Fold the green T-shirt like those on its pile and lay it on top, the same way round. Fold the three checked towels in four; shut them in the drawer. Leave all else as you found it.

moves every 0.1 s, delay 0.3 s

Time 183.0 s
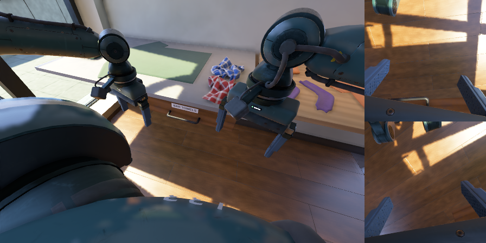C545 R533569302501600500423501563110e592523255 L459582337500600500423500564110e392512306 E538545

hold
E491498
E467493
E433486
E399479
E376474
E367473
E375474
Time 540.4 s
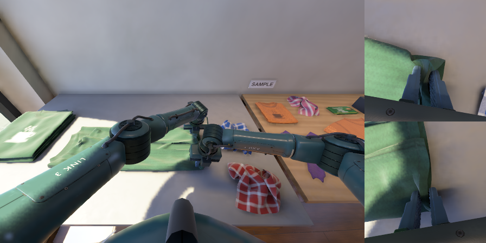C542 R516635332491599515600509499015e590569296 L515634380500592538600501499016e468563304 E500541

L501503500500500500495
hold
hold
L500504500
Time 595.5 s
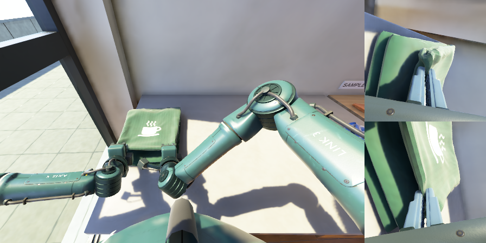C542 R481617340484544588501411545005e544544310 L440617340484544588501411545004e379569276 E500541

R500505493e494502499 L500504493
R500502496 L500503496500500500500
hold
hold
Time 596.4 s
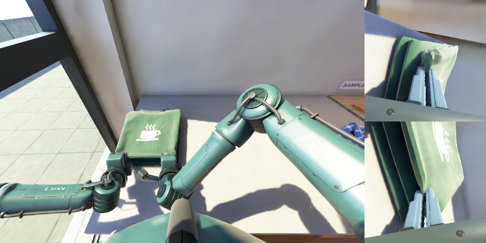C542 R481620335485543589501410544005e540545310 L440620335484543589500410544004e378571274 E500541

hold
hold
R500500492499499500500 L500500493499500500500
R501500485497499500503 L500500486497500500500
R501500481494500500500 L500500482493500500503
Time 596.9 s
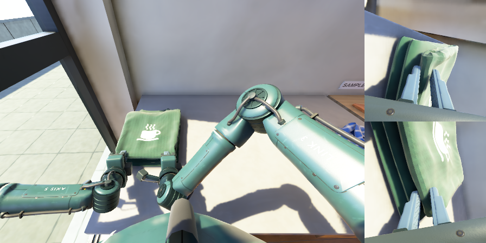C542 R481620335485543589501410544017e540545310 L440620335484543589500410544017e378571274 E500541

R501500482491500500500 L501500482490500500500
R501498486488500500500 L501497486488500500500
R501494490486500500500 L502494490486500500500
R502490493485500500500 L503490493485500500500
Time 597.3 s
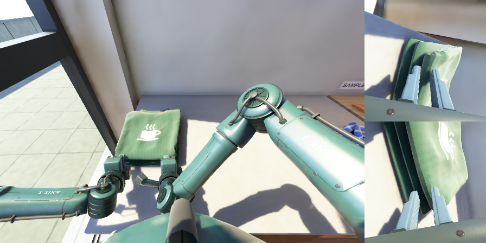C542 R481620328484551585501414551020e541545310 L440620329484551585501414552020e377570272 E500541

R502488494485499500500 L503489494485500500500e500485510
R503488495486500500500 L502488495486500499500e500485508
R504489495487500499500 L502489496487500499500
R506489496489501499500 L501489497489500498500
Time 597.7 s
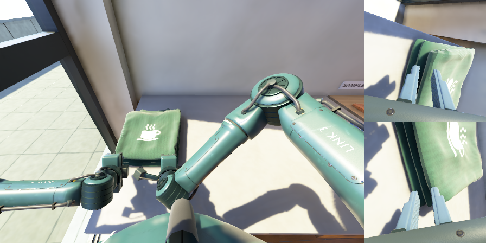C542 R482617324484567572501427568020e549538311 L440617325484567572501427568020e376565274 E500541

R509489497491501499500 L501490497491501498500
R513489497492501498500 L500490497491501498500
R516489497492501498500e518483497 L500489497491501498500
R519490497492501498500 L500489497492501498500
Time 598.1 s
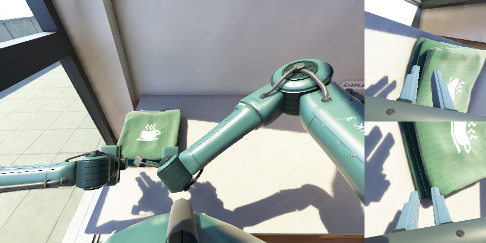C542 R484613323485577562501438578020e554533310 L441613324485577562501438578020e376562276 E500541

R522490498491501498500 L500489497492501498500
R525490497491501498500 L499489497492501498500
R527489498492501498500 L499489498492501497500
R529489497492501498500 L499489498491501497500
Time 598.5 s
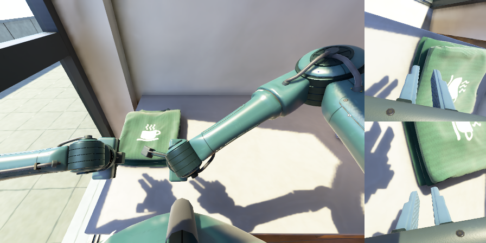C542 R491609321488585552500448585020e562527309 L441608322488585552501448585020e374558276 E500541

R532489498492501497500 L498489497491501498500
R534489498491501497500 L498488497492501498500
R535489498491501498500e535489482 L497489497492501498500
R534490498492501498500e533490481 L497490498492501498500
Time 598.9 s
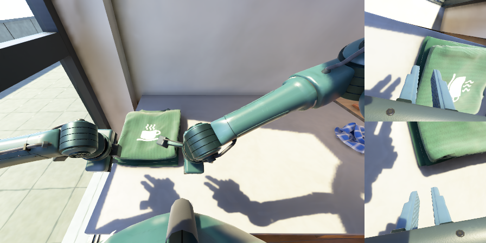C542 R505603320491591540500460592020e578521304 L440603321492592539501461592020e373553275 E500541

R531491498494501498500 L497491498493501498500
R523494498495501498500 L497493499495500499500
R515496498 L496495499497500499500
R508498500498501499500
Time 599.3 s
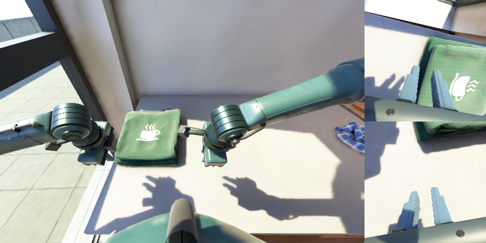C542 R517599319494595530501470595020e588517298 L439599320494595530502470595020e372551275 E500541

hold
hold
hold
R498499499
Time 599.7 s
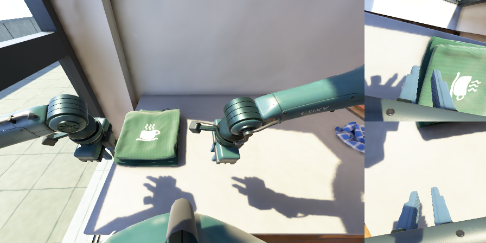C542 R523598318495596526502474597020e595517293 L438597320495596526502474597020e372550274 E500541

hold
B500498500
B499494500
L498500499 B499489500
B498485500
B498481500
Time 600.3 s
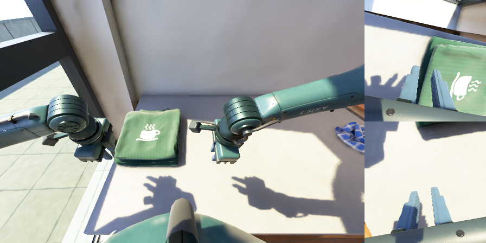C542 R523598318495596526502474597020e596517293 L438597320495596526502474596020e372550274 E500541

B498478500
B498474499
B497471499
B497468500
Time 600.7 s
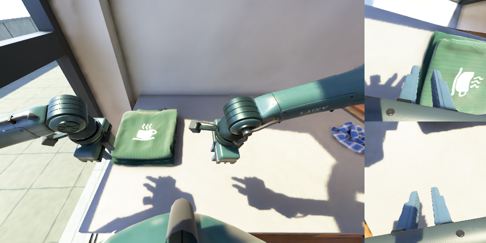C542 R524598318495596526502474597020e597517293 L438597320495596526502474596020e374550275 E500541

B496466500
B496464500
B496462500
B496461500
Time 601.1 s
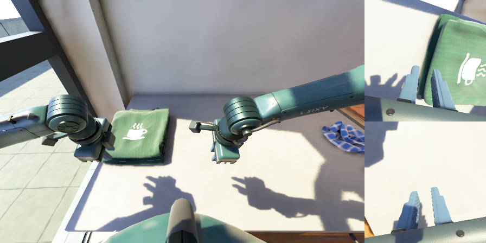C542 R524597319495596526502474597020e598517293 L438597320495596526502474596020e374550275 E500541

B496461500
B496461500
B496461501
B496462500
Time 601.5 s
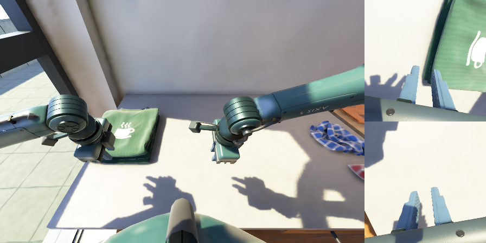C542 R524597318495596526502474597020e596517293 L438597320495596526502474596020e372550275 E500541

B496463500
B497465500
B497467500
B497470500
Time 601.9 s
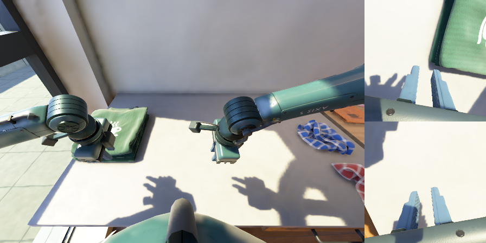C542 R524597319495596526502474597020e596517293 L438597320495596526502474596020e372550275 E500541

B497472500
B497476500
B498480500
B498483500
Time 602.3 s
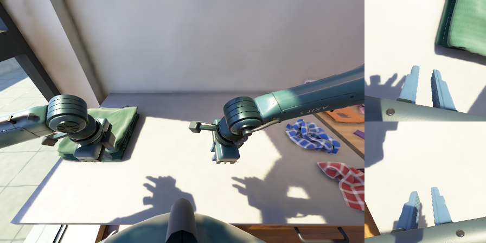C542 R524597319495596526502474597020e597517293 L438597320495596526502474596020e373550275 E500541

B499487500
B499491500
hold
B500498500
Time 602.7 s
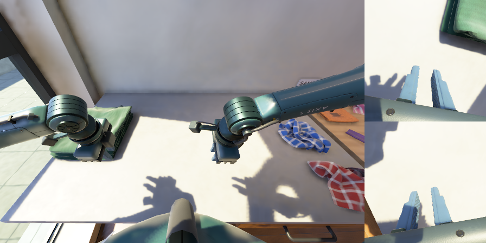C542 R524597318495596526502474597020e596517293 L438597320495596526502474596020e373550275 E500541

B500497500
B500494500
B500491500
B500488500
